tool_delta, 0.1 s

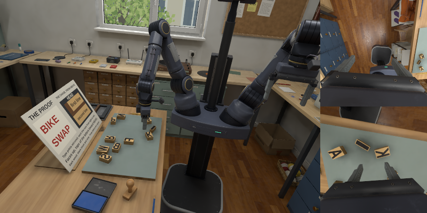R -42 580 916, 0 100 0, 18 1 -98, 64. L 464 252 628, 0 100 0, -96 0 28, 110. Base. Camera 667, 4 45 89, 100 -8 0

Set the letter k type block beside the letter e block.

R525527506500500482500 L500500500500500500500 B500500500
